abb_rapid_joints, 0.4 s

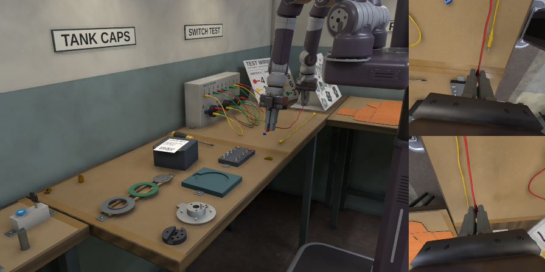R joints 27 18 80 72 -69 9 124, 323 -358 79, 4 -18 -98, 99 12 2, 9. L joints -27 20 76 75 -38 16 149, 322 98 80, 2 17 -98, -100 9 -1, 9. Torso joints 841. Base. Camera -126 1264 468, 51 -80 -32, -85 -53 -2
T_ROB_R: MoveAbsJ [26.8,17.9,79.8,72.2,-68.5,8.8,124.5], vmax, fine, tool0;
T_ROB_R: g_MoveTo 9.3;
T_ROB_L: MoveAbsJ [-26.7,19.7,76.3,74.7,-37.6,15.5,148.5], vmax, fine, tool0;
T_ROB_L: g_MoveTo 9.3;
Set_torso [840.5];
Set_base [0.0,0.0,0.0];

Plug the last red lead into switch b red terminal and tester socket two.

T_ROB_R: MoveAbsJ [18.6,18.4,55.0,95.4,-62.2,8.1,109.9], vmax, fine, tool0;
T_ROB_R: g_MoveTo 0.0;
T_ROB_L: MoveAbsJ [-25.9,16.3,60.7,86.1,-29.5,20.8,125.6], vmax, fine, tool0;
T_ROB_L: g_MoveTo 0.0;
Set_base [-0.2,0.0,0.0];
